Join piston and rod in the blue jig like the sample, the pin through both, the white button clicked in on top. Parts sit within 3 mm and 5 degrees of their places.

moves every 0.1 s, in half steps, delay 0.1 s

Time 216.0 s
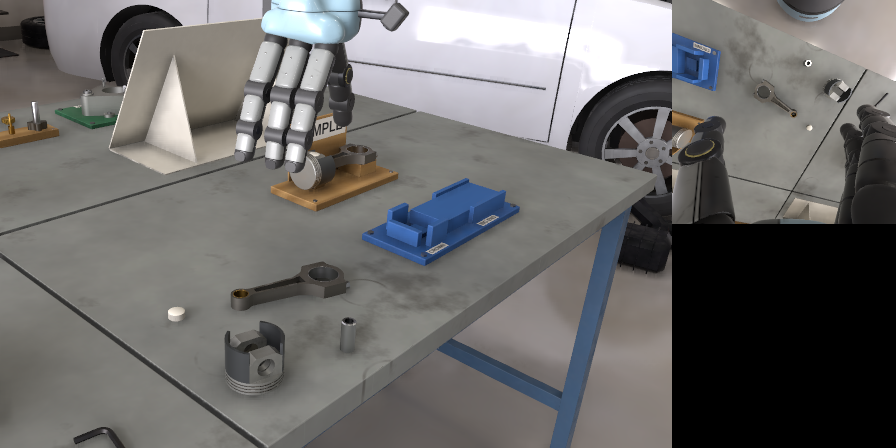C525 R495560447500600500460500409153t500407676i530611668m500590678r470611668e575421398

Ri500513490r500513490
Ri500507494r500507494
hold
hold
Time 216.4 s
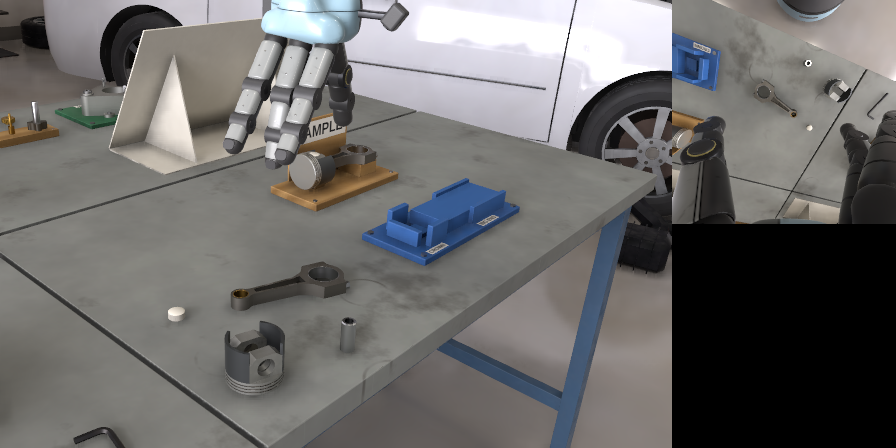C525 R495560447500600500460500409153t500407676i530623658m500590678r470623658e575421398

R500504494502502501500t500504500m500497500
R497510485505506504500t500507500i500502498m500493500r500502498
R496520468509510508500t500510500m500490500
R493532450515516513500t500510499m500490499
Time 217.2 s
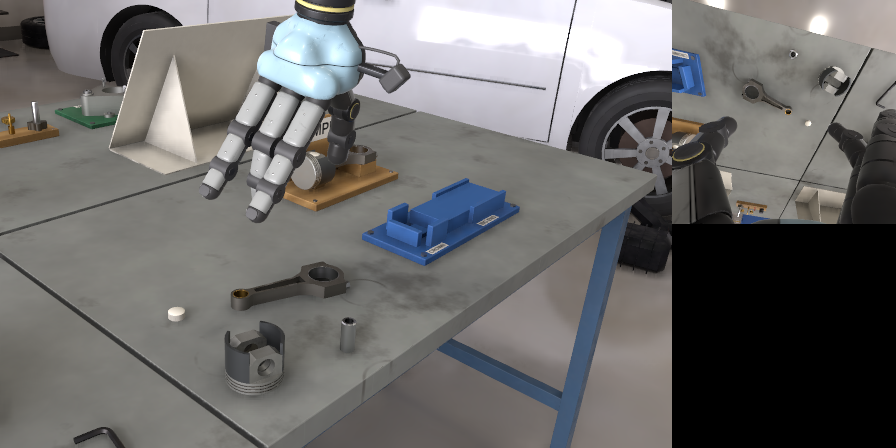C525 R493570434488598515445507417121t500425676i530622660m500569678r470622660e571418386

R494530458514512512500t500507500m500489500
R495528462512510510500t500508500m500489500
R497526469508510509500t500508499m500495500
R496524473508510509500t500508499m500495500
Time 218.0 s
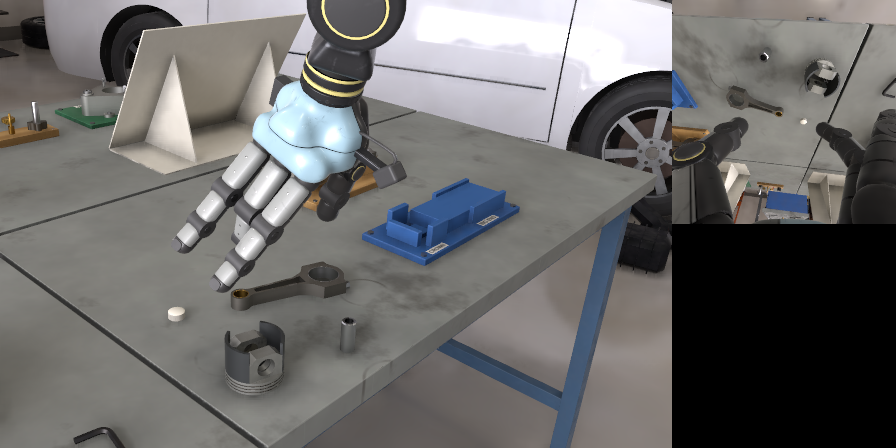C525 R491581420478593530432508427092t500438676i530621660m500553678r470622660e557420361

R495524472508508509500t500503500
R498526472508510509500t500502500m500501500
R496528471508510509500t500505500i500505496m500502500r500505496
R495528472509508511500
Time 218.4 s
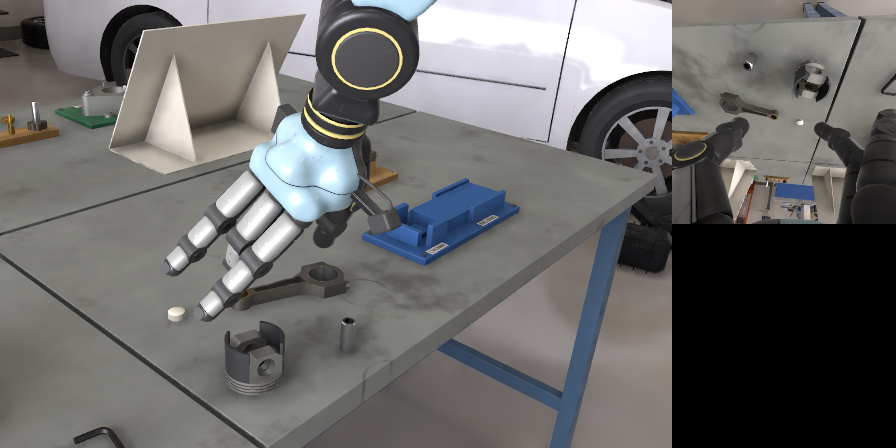C525 R490587414474590536426506433089t500441676i530622660m500553678r470622660e548425345

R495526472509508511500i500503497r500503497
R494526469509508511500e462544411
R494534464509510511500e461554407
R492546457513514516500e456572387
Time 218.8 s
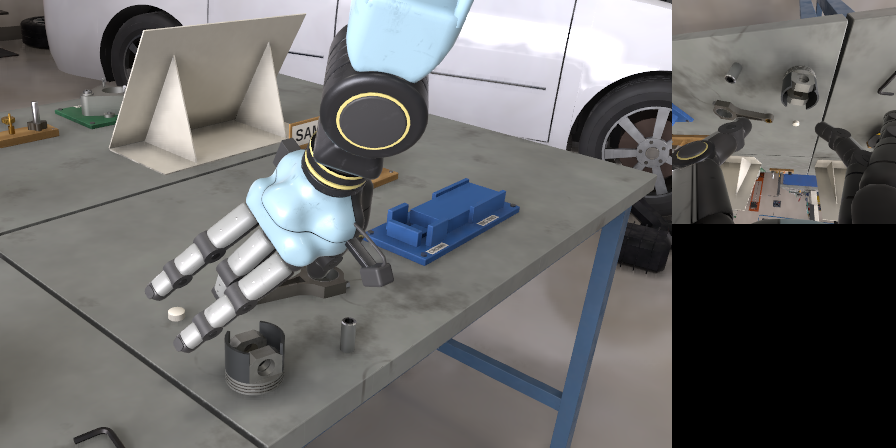C525 R489592408470585543422504438087t500443676i530625657m500554678r470625657e540434327

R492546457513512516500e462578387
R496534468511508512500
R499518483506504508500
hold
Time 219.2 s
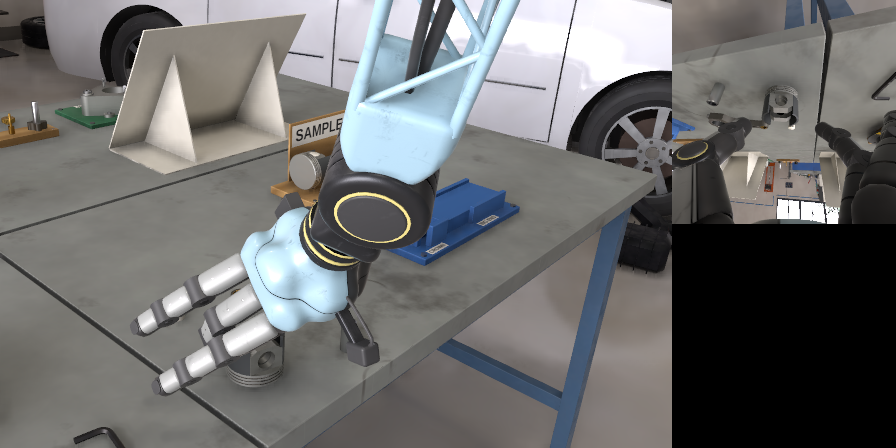C525 R487600401465579551418500443087t500444676i530625657m500554678r470625657e534447309

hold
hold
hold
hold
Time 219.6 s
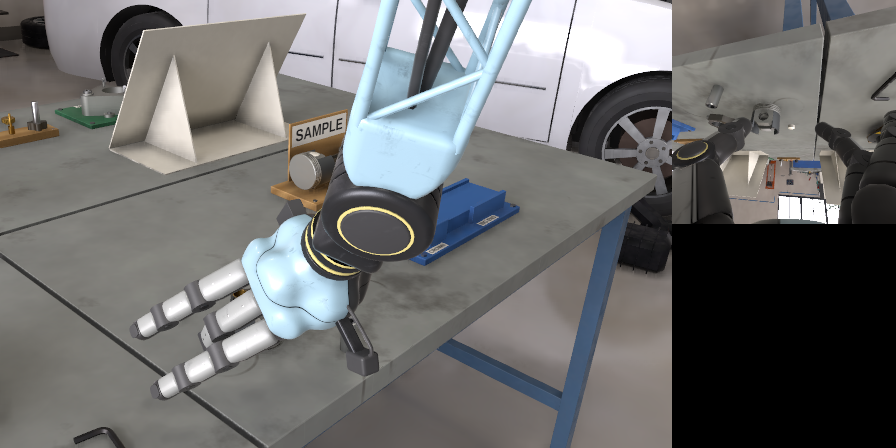C525 R487600401465579551417500444087t500444676i530625657m500554678r470625657e534447309

hold
hold
R501500511
R501500527500498500500
R500502550498496499500
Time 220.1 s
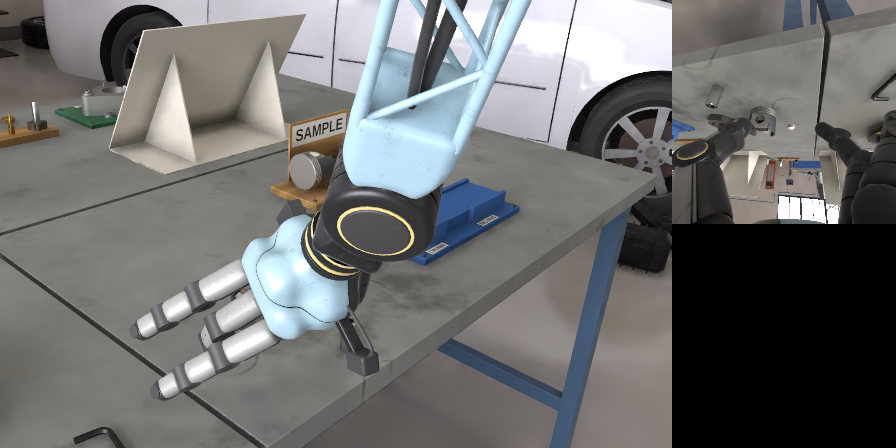C525 R487600402465579551418500443087t500444676i530625657m500554678r470625657e533447311

R499502570498494499500
R500502581500494500500
R503502578499494502500
R501500558
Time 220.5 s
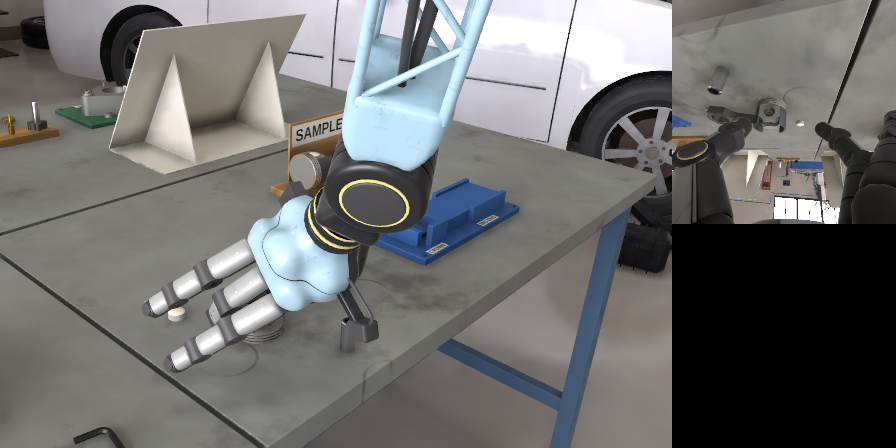C525 R487600417464579550420501440087t500444676i530625657m500554678r470625657e530446329

R499498538500498500500
R500498516500498500500
R502500504
hold
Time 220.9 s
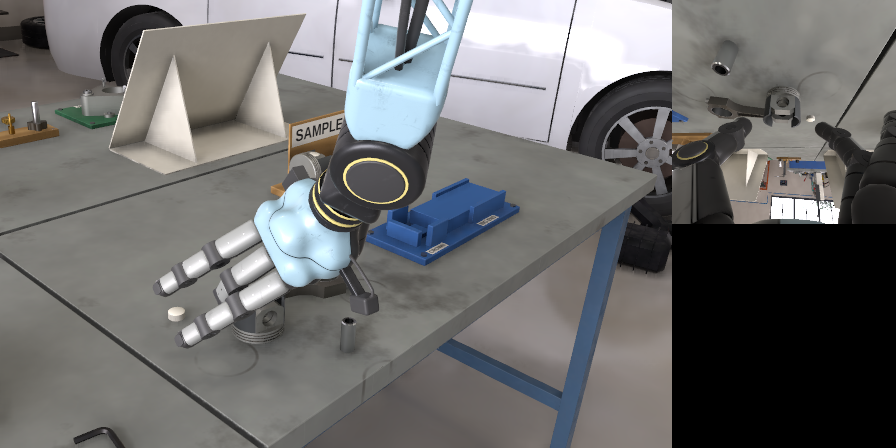C525 R487600424462579548421500439087t500444676i530625657m500554678r470625657e530445335

hold
R497508500t500501500m500498500
R496514505t500504500m500495500
R494526510
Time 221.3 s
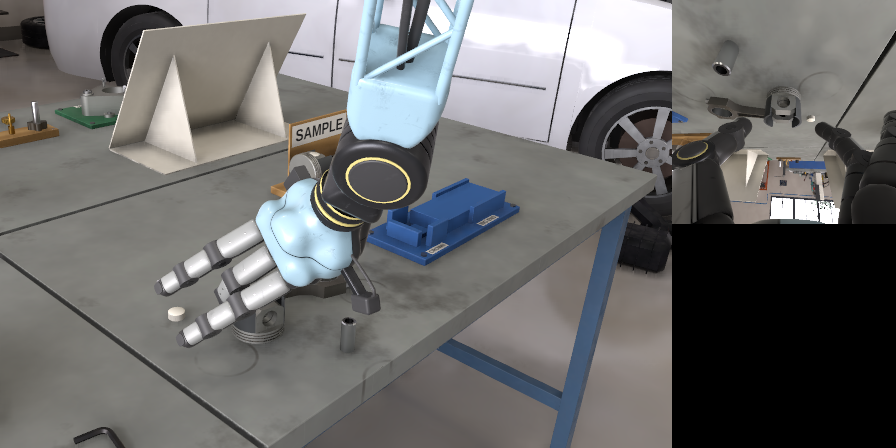C525 R487601424462579548421500439086t500444676i530625657m500553678r470625657e529447336

R491532514t500504500m500495500
R491536514t500505500m500495500
R494534513m500495500
R494530510t500505500m500495500
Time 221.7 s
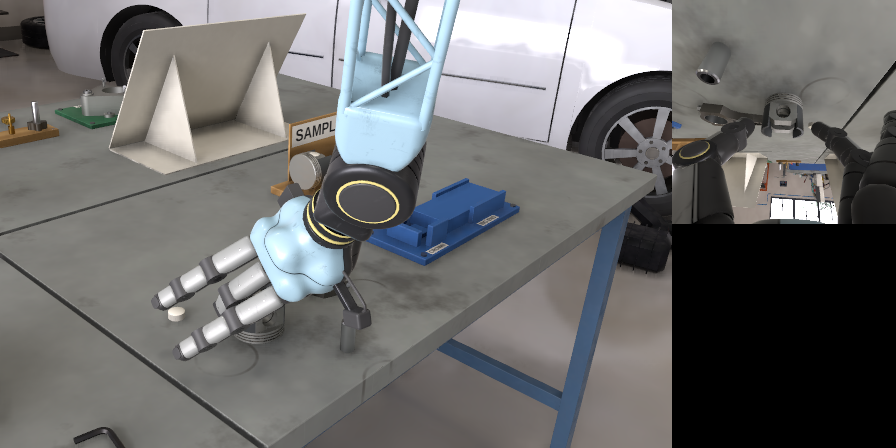C525 R485608427463579548421500439075t500449676i530625657m500547678r470625657e524454338

R494526508500498500500t500505500m500495500
R496520505t500505500m500495500
R499512504t500505500m500495500
R499506502t500505500m500495500
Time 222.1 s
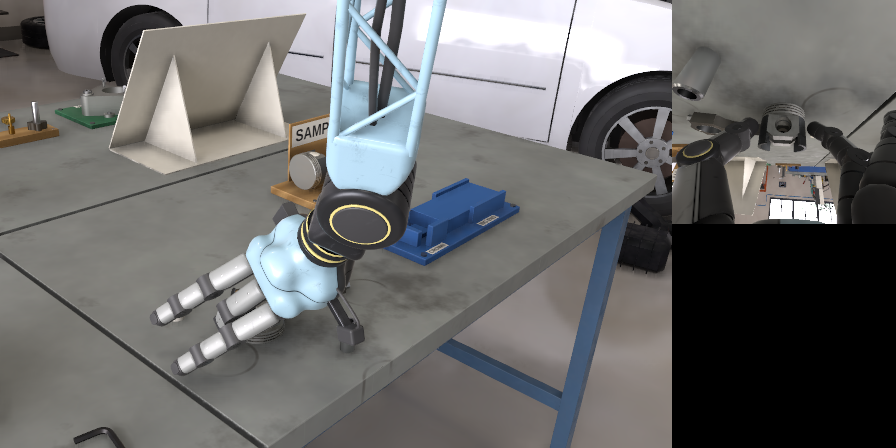C525 R484613428462579548421500438064t500454676i530625657m500541678r470625657e521458340

Rt500505500m500495500
Rt500505500m500501500
Rt500505499i500498502m500492499r500498502
Rt500510498i500493506m500483496r500493506
Rt500514497i500493506m500475494r500493506
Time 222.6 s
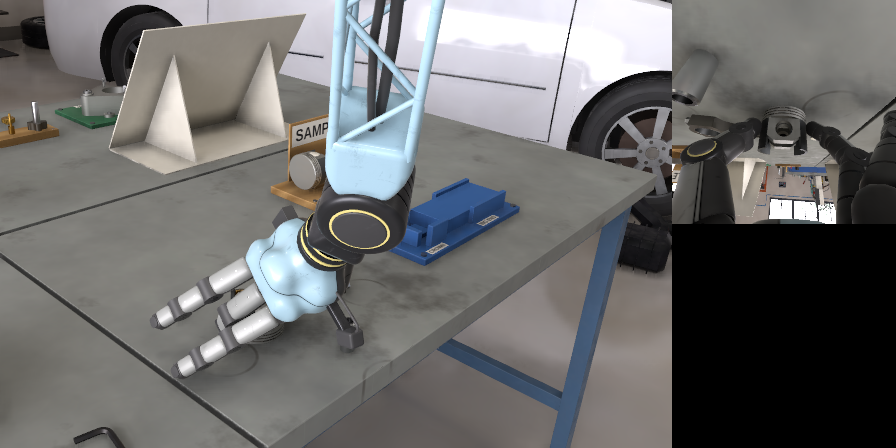C525 R484614428462579548421500438058t500458676i530624658m500539678r470624658e521458340

Ri500492506r500492506
Rt500516497i500492506m500476494r500492506
R502498501i500492506r500492506
R502492501i500492505r500492505
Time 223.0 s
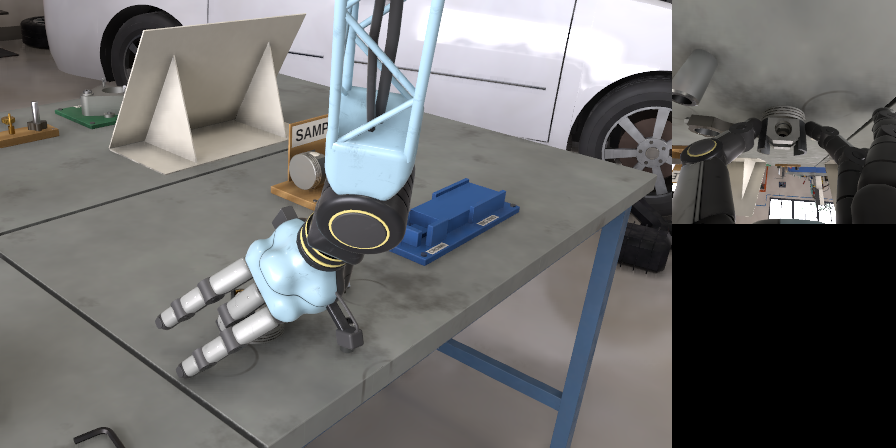C525 R484614428462579548421500438056t500459676i530614666m500537678r470614666e521458340

R502486504499502502500i500492505r500492505
R508472512493504505500i500492505r500492505
R516460521486506507500i500492505r500492505
R525450532481510510500i500492504r500492504e557424597
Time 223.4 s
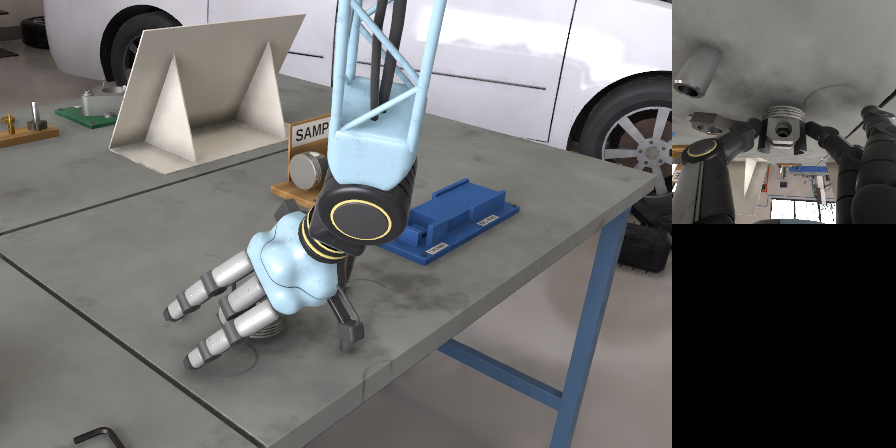C525 R485610430461580547420497440056t500459676i530604672m500537678r470604672e526451347

R530450536476512513500e565426607
R529452537473512514500e572432607
R527462536475510511500i500497501r500497501e570446603
R526472535478508510500e566458595
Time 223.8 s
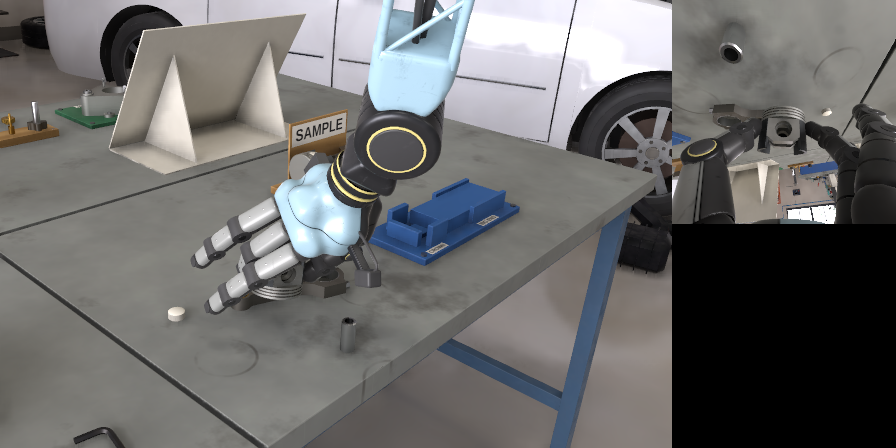C525 R490600437458583537416480449056t500459676i530597675m500537678r470597675e539437367

R524478531479508509500e565468591
R522480529479510509500e567470588
R522480529479510509500e569474586
R522482529479508509500e571478583
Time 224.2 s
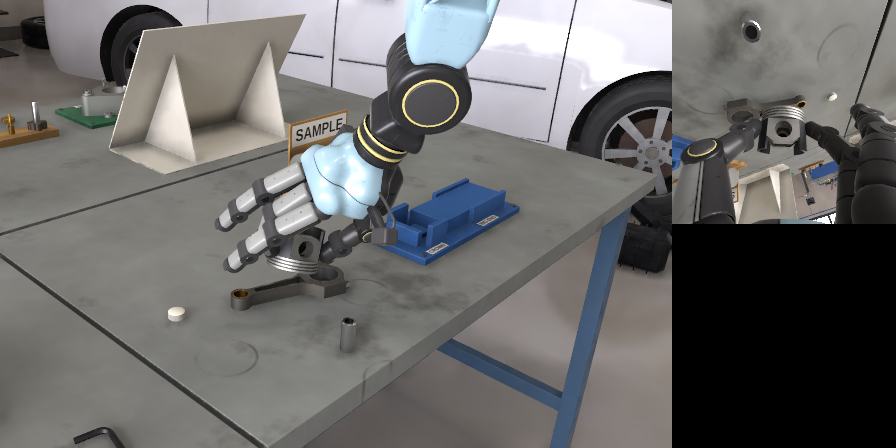C525 R495596444455585528415468459056t500459676i530595676m500537678r470595676e551431384

R522484529478508508500e572484582
R522486529479510506500e572490579
R522490529479510506500e569494576
R521490528479508506500e566498571
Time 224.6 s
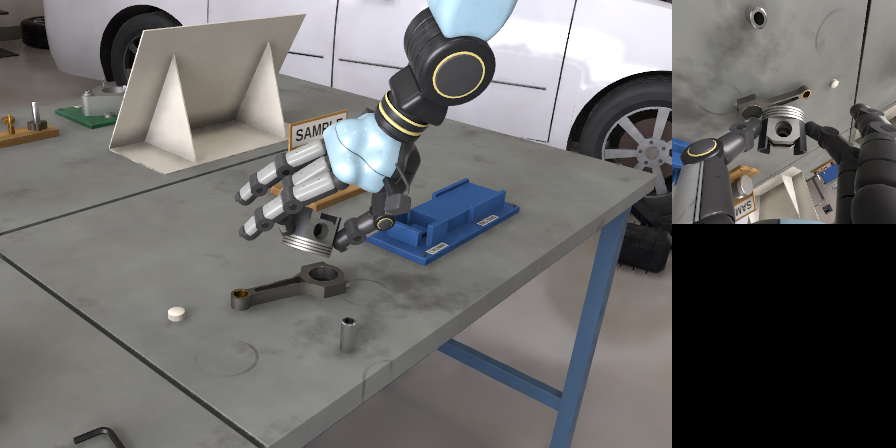C525 R500593449453586519414459470056t500459676i530595676m500537678r470595676e565429400

R521488531479508506500e559500560
R521488531481510507500e550502547
R524490531478510508500e534506537
R527490536474512507500e513510524
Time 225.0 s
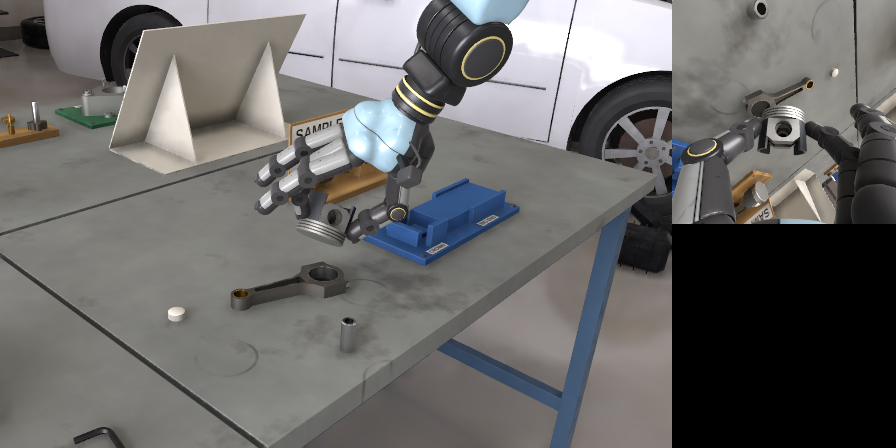C525 R504591456450586510414452482056t500459676i530595676m500537678r470595676e575429410

R529492540471512504500e496514515
R529492540471512504500e488518514
R534492544468514504500
R542488559461520503500
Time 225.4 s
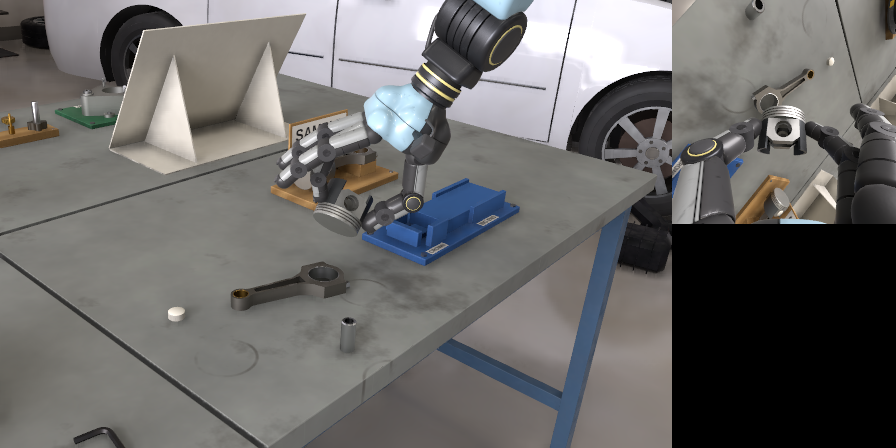C525 R510589464447585496415447501056t500459676i530595676m500537678r470595676e574432414

R553488573449522502500
R558488583442524498500
R564492588437526494500
R563502587438524493500
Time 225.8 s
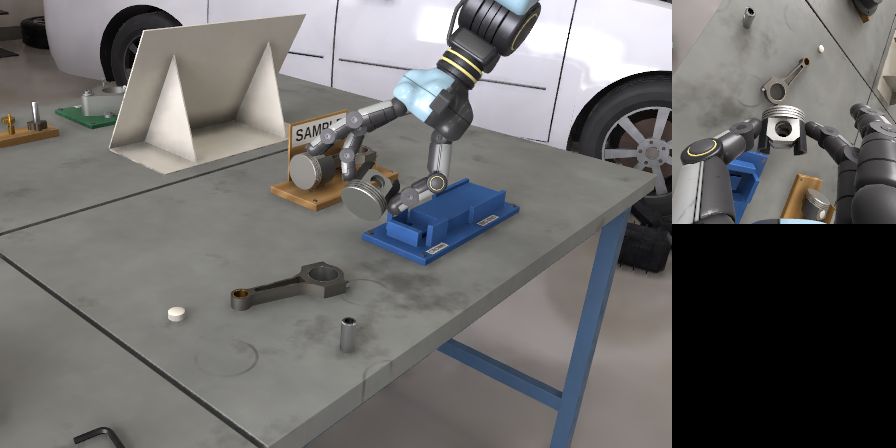C525 R521586479446580474417455534056t500459676i530595676m500537678r470595676e575444427

R558514583441522490500e522606595
R553526576445520488500
R550534568449518489500
R539542553458514491500
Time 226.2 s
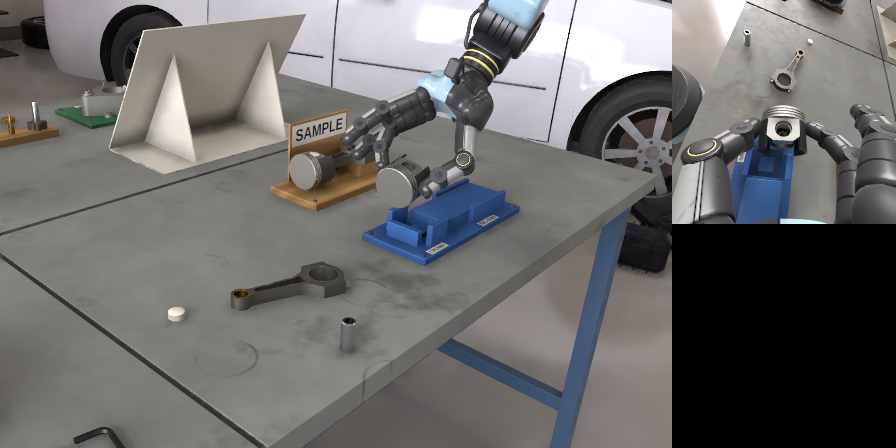C525 R534589495447569451422483560056t500459676i530595676m500537678r470595676e579467446

R528542539471508494500
R515532523483506496500
R507518511
R502508504
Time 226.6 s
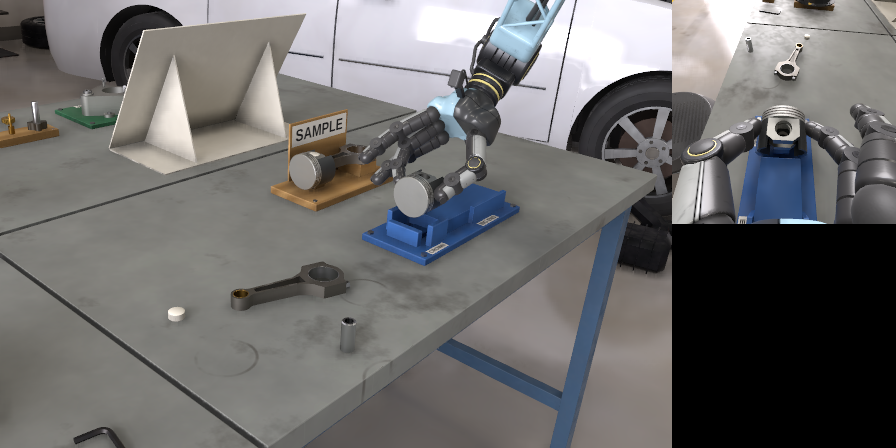C525 R539597502448562441425500566056t500459676i530595676m500537678r470595676e582482453

hold
hold
hold
R501500498
R501506498499498502500
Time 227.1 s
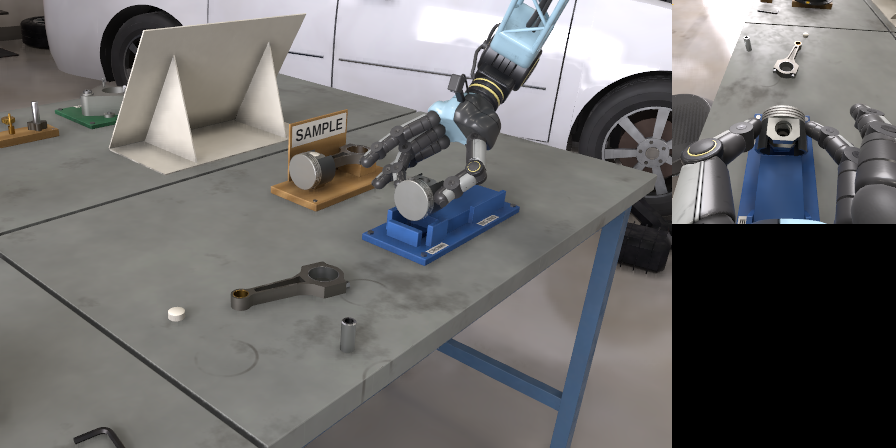C525 R539598503448562441425500566056t500459676i530595676m500537678r470595676e582482453

R501508498497498503500
R500510500
R498508499
R497506495
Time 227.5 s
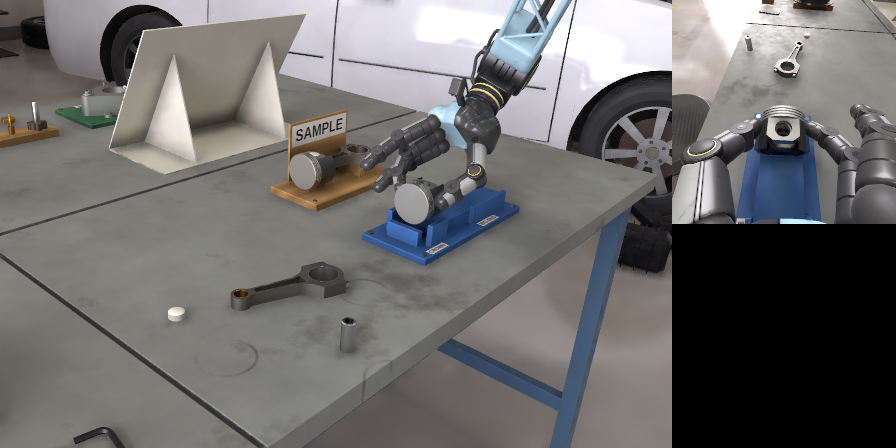C525 R539600502447560440425500566056t500459676i530595676m500537678r470595676e583485454

R497506495
R498508496
R498510499
R500510500
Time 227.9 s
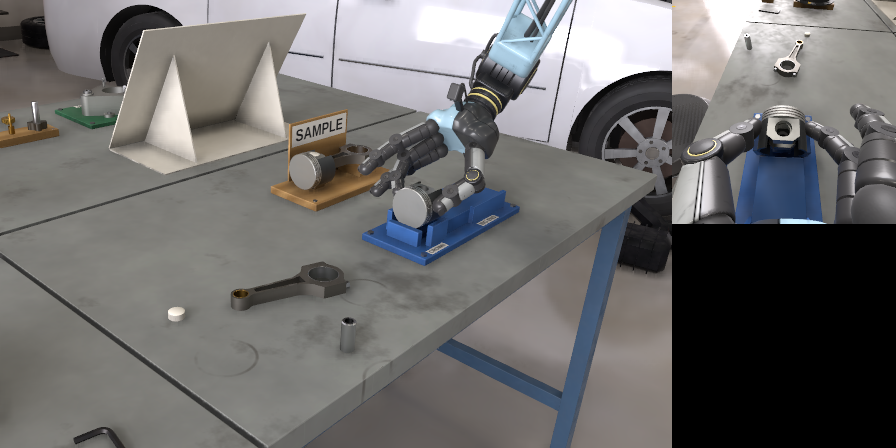C525 R538601502447560440425499566056t500459676i530595676m500537678r470595676e582486455

R500510500
R502510501
R502510501
R502510501
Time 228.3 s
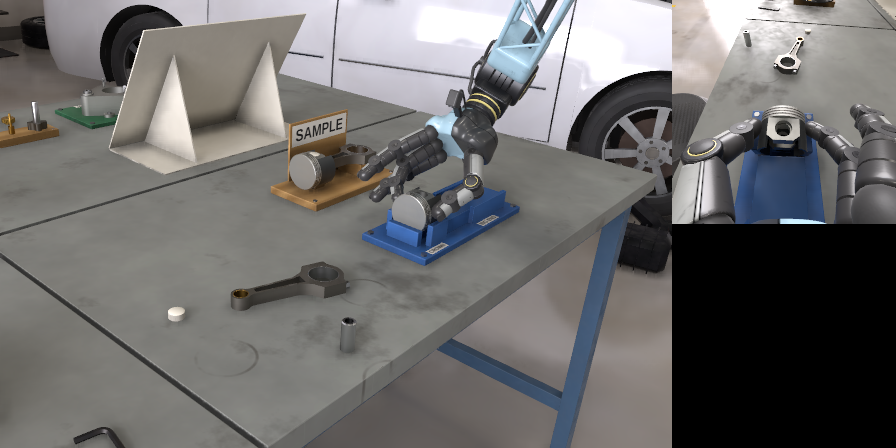C525 R539604502447560440425500566056t500459676i530595676m500537678r470595676e582488455

R500508500
R500498500
hold
hold
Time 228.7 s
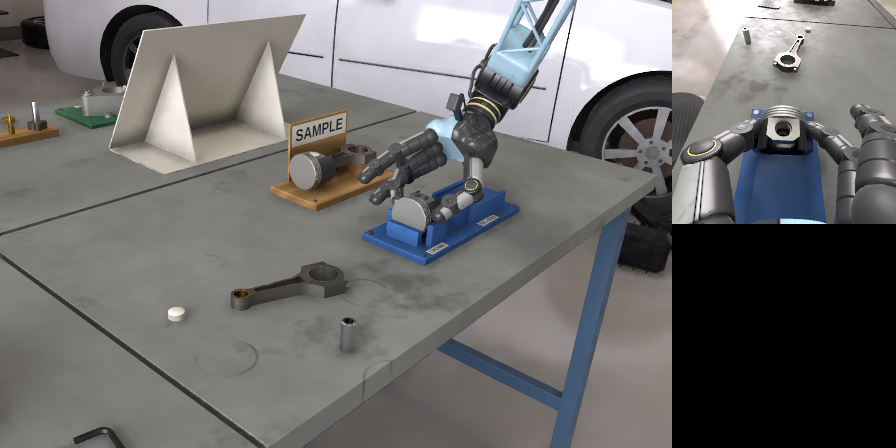C525 R539605502447560440425499566056t500459676i530595676m500537678r470595676e582488455

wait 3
Rt500515497m500477494
Rt500507499m500489498
Rt500499500m500500501
Rm500501500
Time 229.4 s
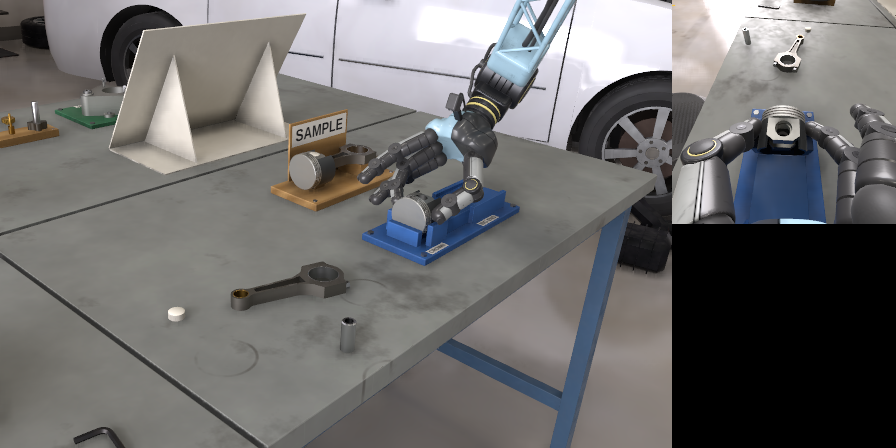C525 R539605502447560440425499566057t500458676i530595676m500538678r470595676e582488455

Rt500499500
Rt500499500m500501499
Rt500498500m500501500
Rt500494500i500504498m500506500r500504498
Rt500492500i500515492m500509500r500515492
Rt500493500i500520488m500509500r500520488
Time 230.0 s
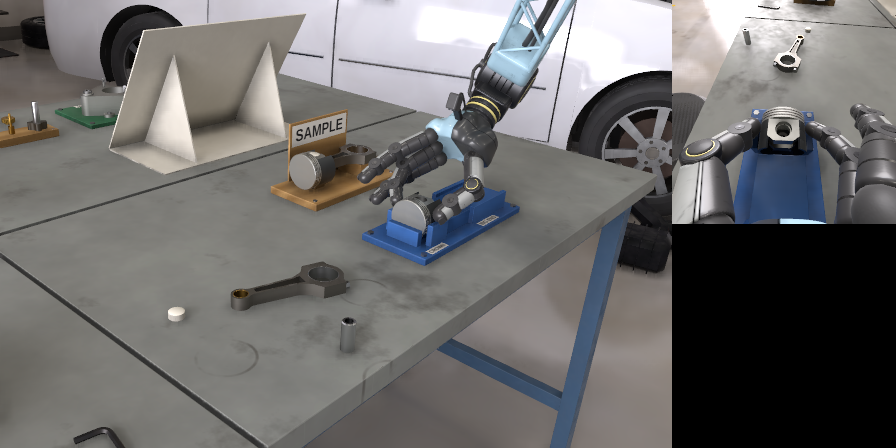C525 R539604502447560440425499566065t500454676i530597675m500542678r470597675e582488455

Ri500519488r500519488
Ri500515489r500515489
hold
Ri500506495r500506495
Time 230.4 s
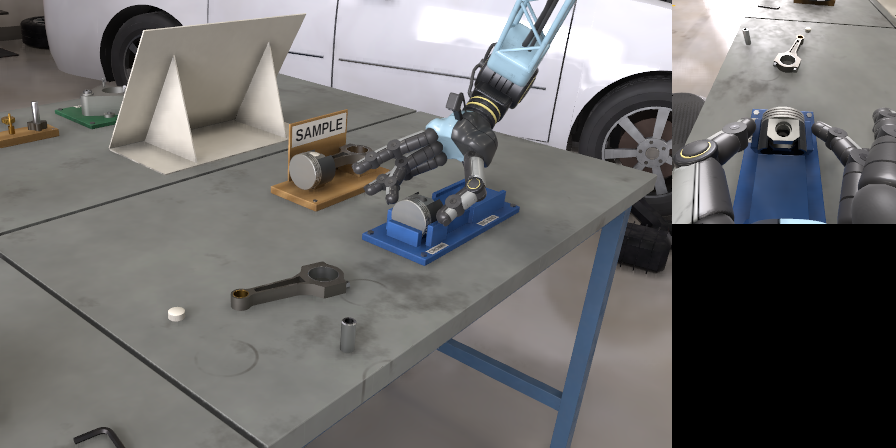C525 R539605502447560440425499566077t500449676i530620661m500549678r470620661e582488455

hold
hold
R502494501t500502500m500498500
R503486503t500506500m500494500
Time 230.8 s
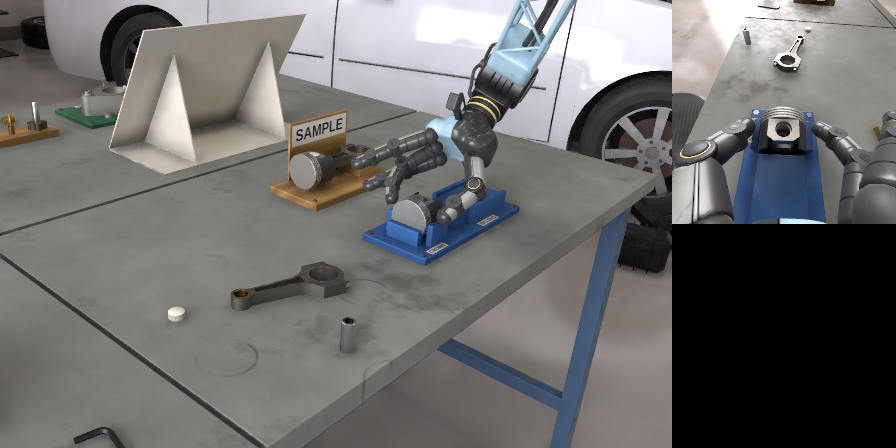C525 R539604502447560440425500566077t500449676i530624657m500549678r470624657e582488455

R500472500503500497500t500509500m500491500
R494458495505500494500t500511500m500489500
R480446480509504489500t500512500m500489500
R466442466514506483500t500503500m500498500
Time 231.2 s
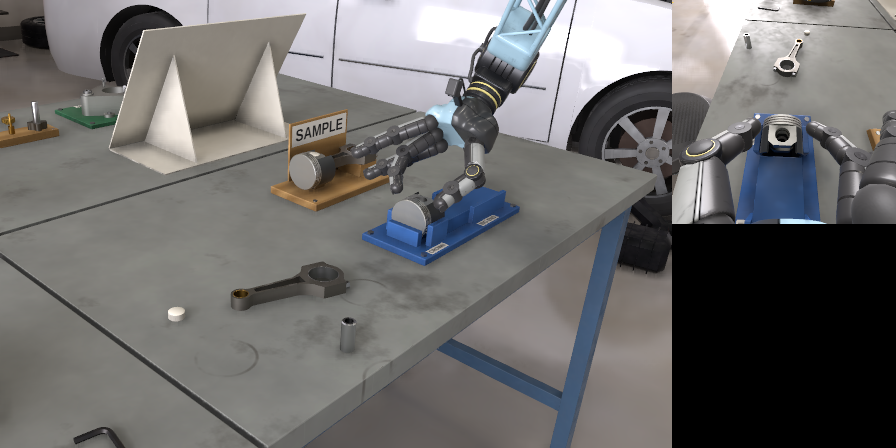C525 R537597501449564443426500567055t500460676i530624657m500537678r470624657e579479451

R447448448519508474500t500505499i500499501m500493499r500499501
R436460436523508470500t500502500i500501500m500498500r500501500e426394399
R432474432524510471500t500506500m500495500e439404399
R433488433523510472500t500505499i500498501m500493499r500498501e442422401
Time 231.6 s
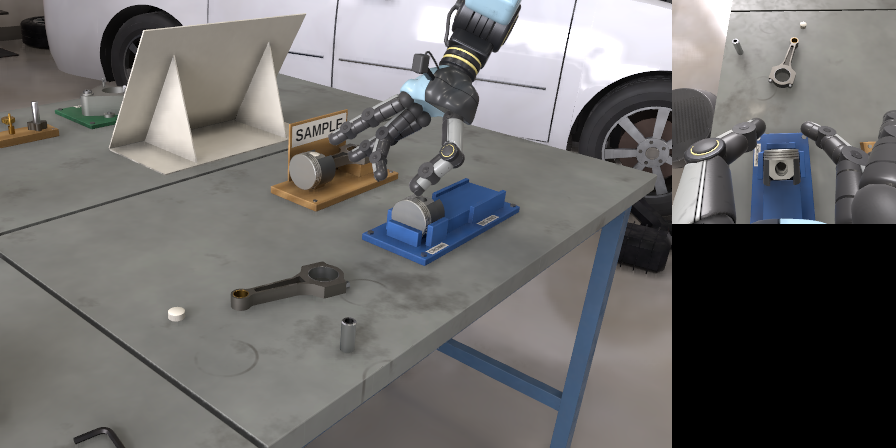C525 R525588489459581457431503572046t500464676i530625657m500533678r470625657e566457431

R435498435523510472500t500511497i500495504m500484496r500495504e437442400
R435504438523510472500t500501500i500501499m500499500r500501499
R438510440523510475500t500499501i500503497r500503497
R441514443522510477500i500503497m500507502r500503497
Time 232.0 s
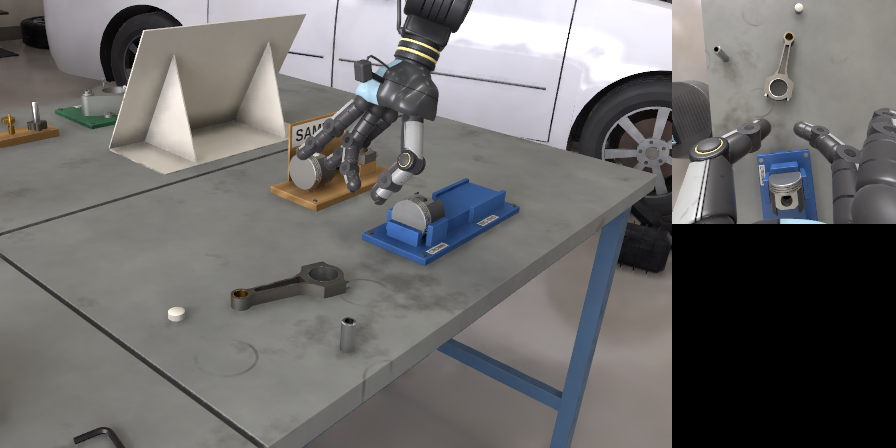C525 R512589476472593474438503578035t500469675i530619662m500527677r470619662e553448411

R441518443522508477500i500505496r500505496
R441526443522508480500i500505496r500505496e435502406
R443536444522510480500e434514408
R447542448522510480500i500505496r500505496e429528407
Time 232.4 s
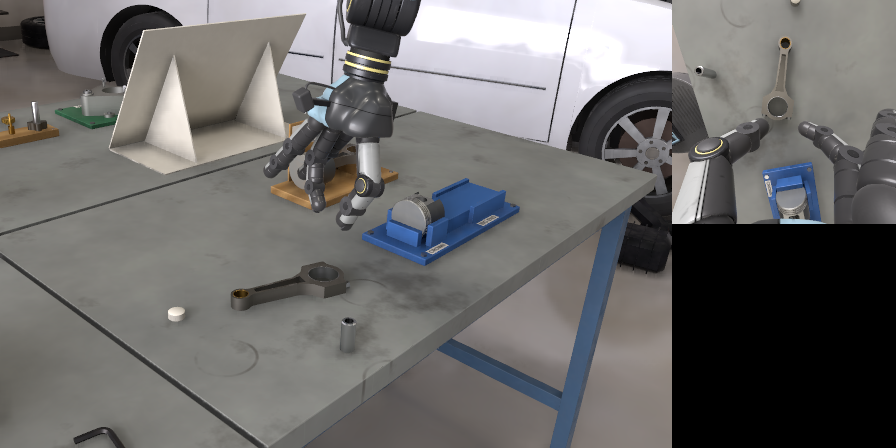C525 R501595464485598491444499583039t500468676i530622660m500530678r470622660e539448391

R447548451521510481500e430540410
R455548457518508484500e436548420
R469540471512504489500e449544439
R484528484507502495500e465534460
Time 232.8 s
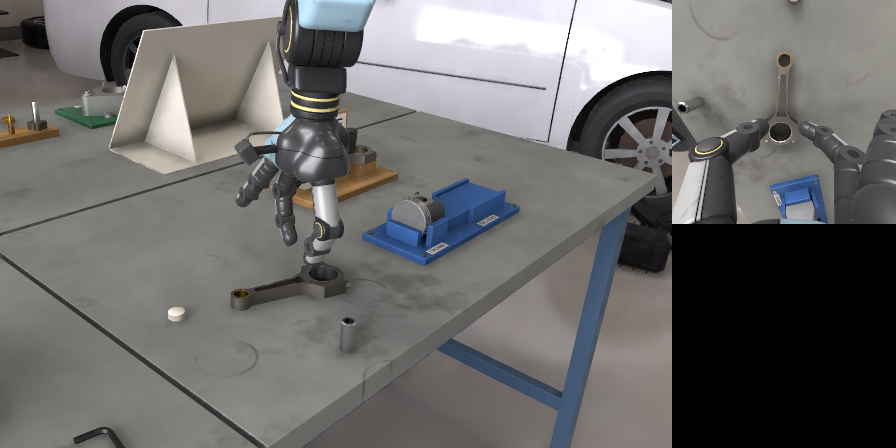C525 R492604456496600503448495586039t500468676i530623659m500530678r470623659e527456375

R494514495e483518480
R498504499501500498500e495506493
hold
hold
